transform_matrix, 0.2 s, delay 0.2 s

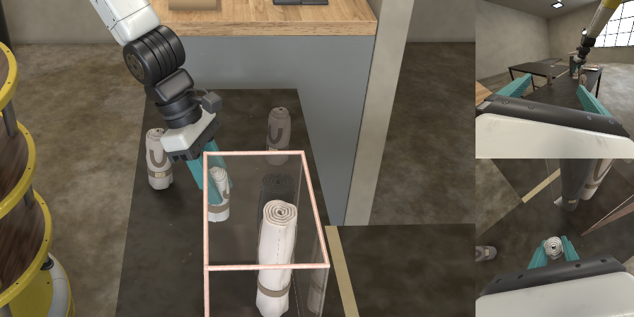R 713 -303 94, 38 -18 -91, -43 -90 -1, 32. L 547 220 238, 59 -81 -7, -78 -55 -29, 110. Camera 694 -1105 770, 5 80 -60, 100 -5 2
right matrix: 0.815 -0.434 0.385 0.713 -0.395 -0.901 -0.180 -0.303 0.425 -0.006 -0.905 0.094; gripper: 0.032
left matrix: -0.198 -0.784 0.588 0.547 -0.228 -0.547 -0.806 0.220 0.953 -0.294 -0.070 0.238; gripper: 0.110

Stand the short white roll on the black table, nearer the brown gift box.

right matrix: 0.879 -0.239 0.413 0.700 -0.219 -0.971 -0.098 -0.204 0.424 -0.004 -0.906 0.105; gripper: 0.031
